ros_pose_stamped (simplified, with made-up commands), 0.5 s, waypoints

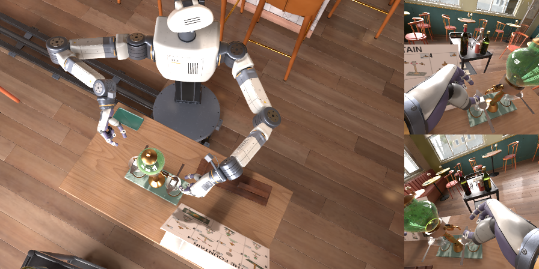R 520 -239 1022, 49 66 -57, 80 -60 0, 19, tips 15 23 124, 15 70 125, 6 43 74, -10 40 66, -22 39 59. L 674 44 993, -26 -65 -72, -92 39 -2, 19, tips 15 -23 125, 16 -70 125, 6 -44 74, -10 -40 66, -21 -39 59. Base. Camera 1009 76 2407, -36 2 -93, -7 100 5
right_pose: {position: {x: 0.5197, y: -0.2394, z: 1.0225}, orientation: {x: -0.792, y: -0.399, z: -0.413, w: 0.207}}
right_gripper: {position: 0.0186}
right_thumb: {thumb_x: 0.0150, thumb_y: 0.0233, thumb_z: 0.1243}
right_index: {index_x: 0.0154, index_y: 0.0703, index_z: 0.1252}
right_middle: {middle_x: 0.0059, middle_y: 0.0434, middle_z: 0.0743}
right_ring: {ring_x: -0.0097, ring_y: 0.0403, ring_z: 0.0660}
right_little: {little_x: -0.0216, little_y: 0.0389, little_z: 0.0592}
left_pose: {position: {x: 0.6735, y: 0.0442, z: 0.9928}, orientation: {x: 0.508, y: -0.775, z: 0.214, w: 0.308}}
left_gripper: {position: 0.0189}
left_thumb: {thumb_x: 0.0152, thumb_y: -0.0229, thumb_z: 0.1246}
left_index: {index_x: 0.0155, index_y: -0.0699, index_z: 0.1253}
left_middle: {middle_x: 0.0065, middle_y: -0.0438, middle_z: 0.0741}
left_ring: {ring_x: -0.0095, ring_y: -0.0403, ring_z: 0.0657}
left_little: {little_x: -0.0214, little_y: -0.0394, little_z: 0.0594}
base: {forward: 0.0000, left: 0.0000, turn_left: 0.000}

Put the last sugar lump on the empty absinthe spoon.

right_pose: {position: {x: 0.5172, y: -0.2448, z: 1.0265}, orientation: {x: -0.792, y: -0.399, z: -0.413, w: 0.207}}
right_gripper: {position: 0.0474}
right_thumb: {thumb_x: 0.0149, thumb_y: 0.0041, thumb_z: 0.1243}
right_index: {index_x: 0.0145, index_y: 0.0896, index_z: 0.1252}
right_middle: {middle_x: 0.0058, middle_y: 0.0435, middle_z: 0.0745}
right_ring: {ring_x: -0.0097, ring_y: 0.0393, ring_z: 0.0650}
right_little: {little_x: -0.0212, little_y: 0.0390, little_z: 0.0591}
left_pose: {position: {x: 0.6662, y: 0.0536, z: 1.0030}, orientation: {x: 0.508, y: -0.776, z: 0.214, w: 0.308}}
left_gripper: {position: 0.0475}
left_thumb: {thumb_x: 0.0152, thumb_y: -0.0039, thumb_z: 0.1246}
left_index: {index_x: 0.0155, index_y: -0.0890, index_z: 0.1253}
left_middle: {middle_x: 0.0064, middle_y: -0.0431, middle_z: 0.0739}
left_ring: {ring_x: -0.0096, ring_y: -0.0402, ring_z: 0.0652}
left_little: {little_x: -0.0206, little_y: -0.0395, little_z: 0.0590}
